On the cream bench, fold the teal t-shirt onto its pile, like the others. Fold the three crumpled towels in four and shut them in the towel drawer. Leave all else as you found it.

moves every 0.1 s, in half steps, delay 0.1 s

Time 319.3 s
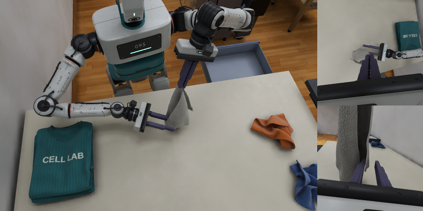C562 R516737349596518479479500402032e377712361 L519674362474592470406469488003e579656426

R500500500500500500468
hold
hold
hold
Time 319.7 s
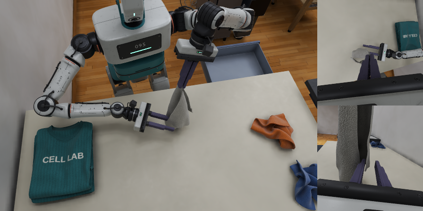C562 R516737349596518479479500402007e377712361 L519674362474592470406469488003e579656426

hold
hold
hold
hold
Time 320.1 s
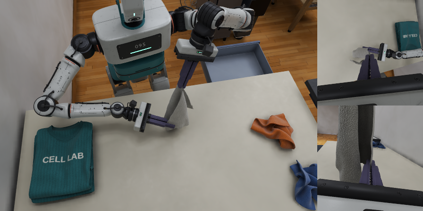C562 R516737349596518479479500402003e377712361 L519674362474592470406469488003e579656426

hold
hold
hold
hold
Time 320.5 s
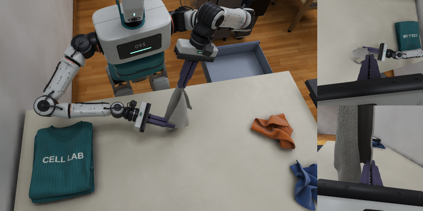C562 R516737349596518479479500402003e377712361 L519674362474592470406469488003e579656426

hold
hold
hold
hold
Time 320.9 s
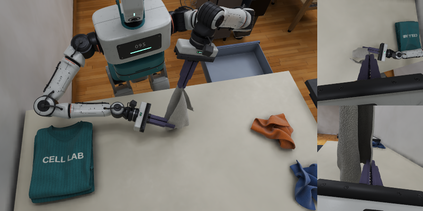C562 R516737349596518479479500402003e377712361 L519674362474592470406469488003e579656426

hold
hold
hold
hold
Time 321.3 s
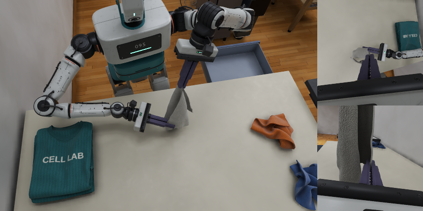C562 R516737349596518479479500402003e377712361 L519674362474592470406469488003e579656426

hold
hold
hold
hold
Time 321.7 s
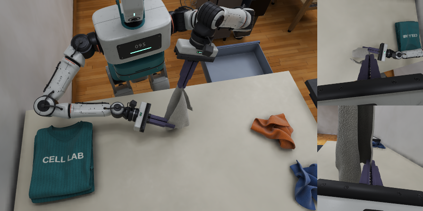C562 R516737349596518479479500402003e377712361 L519674362474592470406469488003e579656426

hold
hold
hold
hold
R494496499499498504500 L504500501498506498500
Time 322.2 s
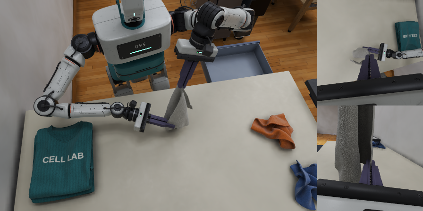C562 R516737349596518479479500402003e377712361 L519674362474592470406469488003e579656426

R485488499500496508500 L510498500496510499500
R480482500502496510500 L514496499496516499500
R474478501503494514500 L516496501495520497500
R470476502501492516500 L518498500495522495500
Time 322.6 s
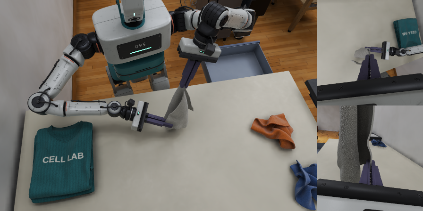C562 R511734349595525482482500402003e374699360 L522673362472591470404470499003e581657427

R470474502502492518500 L520498500493524495500
R470474502502492520500 L520498500493526497500
R470474502502492520500 L518498500493526497500
R472472502502494518500 L518498500493524495500
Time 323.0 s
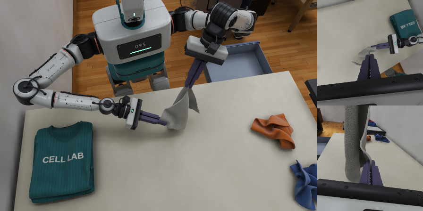C562 R504728349592538488488499401003e372675363 L526673362469590471406474519003e583660427

R472472502502494518500 L516498501493524495500
R472472502502492518500 L515498503493524495500
R474470501502492518500 L515498503493524497500
R478474504501494516500e511436536 L513498502493522497500
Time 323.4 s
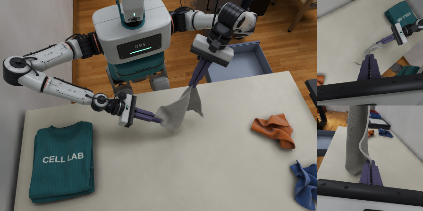C562 R498721350587549493493499400003e375652371 L530672362466590472410478538003e584662428

R482480504501494516500e499468525 L511500502495520497500
R480482502501494516500e498476521 L509500502495520497500
R478476502501494516500e499472525 L511500502495522497500
R479474506502494518500e503470526 L511500504493522495500
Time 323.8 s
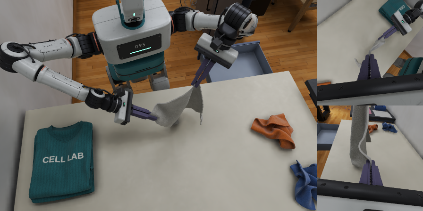C562 R493717351580559497497499400003e375646377 L532672363464589474417482553003e585663428

R479472506500494518500e508468527 L509500504491524496500e507496513
R479472506496494519500e508470527 L509502504491524496500e507492517
R481472506494496522500e509472525 L509504504491524496500e506500511
R481472506494496522500e511476522 L507508503491524496500
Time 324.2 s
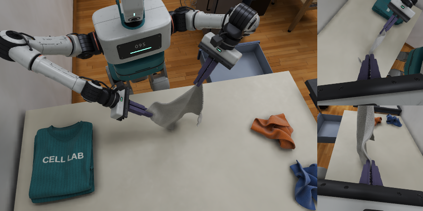C562 R489710352570571499501497400003e376639383 L534673364462589474427489568003e586663430

R481472506494494522500e510480518 L507510505491524498500
R479472506494494522500e509484514 L507514505491524498500
R479474506494496522500e508486511 L507516505491526496500
R481472506494496520500e510488508 L507518505491526496500
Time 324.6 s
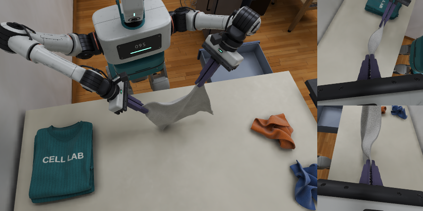C562 R484704353558582497505493400003e378635387 L536676364460588476441495581003e588666431

R481472506494496520500e511488506 L507520505491524496500
R481472508494496522500e515490503 L505524505493524495500
R483472507494496522500e518492500 L505524505491524496500
R483472507494496522500e518492498 L505526505491524496500
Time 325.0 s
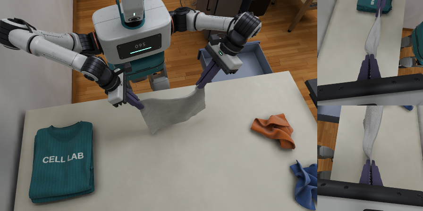C562 R480698355544589495509490401003e381633388 L537681366458588477457503590003e591670432

R483472507494494522500e520492496 L504526507491524496500
R485472507494496522500e522492496 L502528508491524498500
R487474507494496520500e521494494 L501528506493522497500
R487476507495496517500e519496494 L501524506493520497500
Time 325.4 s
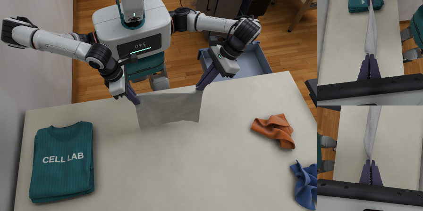C562 R476691357528596491515487402003e385631387 L537688367456588480476511597003e593675434

R489482506497496513500e517496494 L501520504493516497500
R495488505498498509500e513498495 L500514502495510497500
R498494502 L500506502500506498500
R498498500498500502500
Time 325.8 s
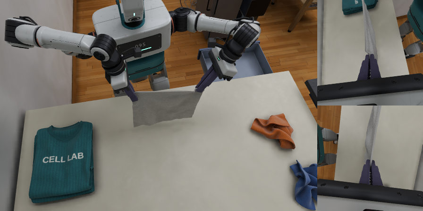C562 R475689357523597490516486402003e388631386 L537690368456588480483514598003e594677434

L500500500500500500500
hold
hold
hold
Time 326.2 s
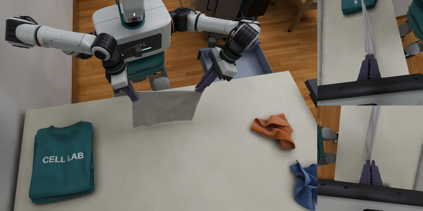C562 R475689357522597490517486402003e388631386 L537690368456588480483514598003e594677434

hold
hold
hold
hold
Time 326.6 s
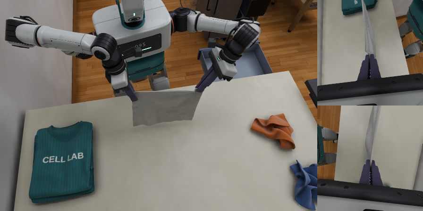C562 R475689357522597490517486402003e388631386 L537690368456588480483514598003e594677434

hold
hold
hold
hold
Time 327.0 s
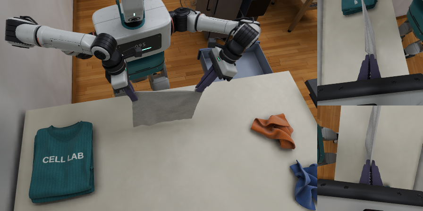C562 R475689357522597490517486402003e388631386 L537690368456588480483513598003e594677434

hold
hold
hold
hold
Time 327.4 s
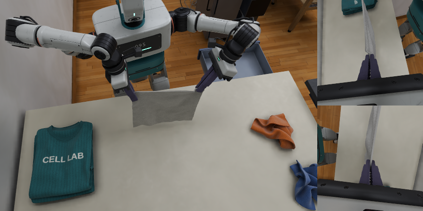C562 R475689357522597490517486402003e388631386 L537690368456588480483514598003e594677434

hold
hold
hold
hold
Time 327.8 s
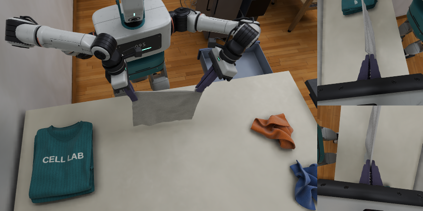C562 R475689357522597490517486402003e388631386 L537690368456588480483514598003e594677434

hold
hold
hold
hold
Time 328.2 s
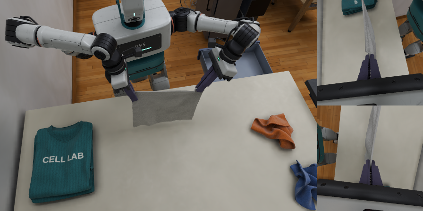C562 R475689357522597490517486402003e388631386 L537690368456588480483514598003e594677434

hold
R499508504502500500500 L501504504502500500500
R498516509506500501500e494514483 L500508508506500501500
R498526509509498502500e494522471 L500512510508500500500
R497532507511498502500e497520474 L500516510510500500500
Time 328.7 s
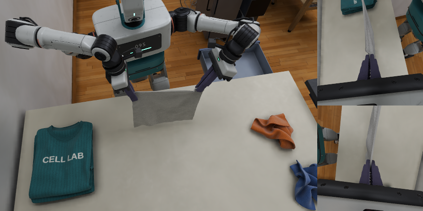C562 R475691359522597493517489402003e388633383 L537691369456588483483511598003e594677434

R499534504511500502500 L499520506511502502500
R500534500508500500500 L500524500509502502500
R502534487506500501500 L503530487506500501500
R503532477506500501500 L505532476506500501500
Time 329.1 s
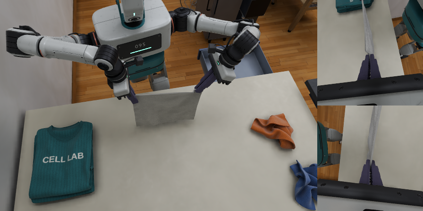C562 R474699359521598499517496402003e388636379 L537696369455588489483504598003e593680433

R505530473506500501500 L505532473506500501500
R505530473504500501500 L505532473
R505530473 L505530473502500500500
R505528473 L507530472
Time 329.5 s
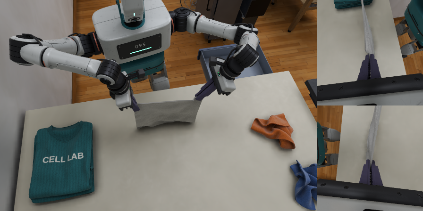C562 R475706353520598503517500401003e391640374 L538703363454588492483500599003e592682429

R504526471 L507530472
R504528471 L505526473
R504528471 L506526470
R504526471 L506526470
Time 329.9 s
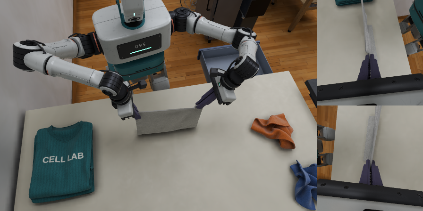C562 R476712347520598503517500401003e393643370 L539709357454588493483499599003e590685426

R506524470e514508489 L506526470
R506524468e516508489 L506526470
R504524469e514512487 L506526468
R504524469 L506524468
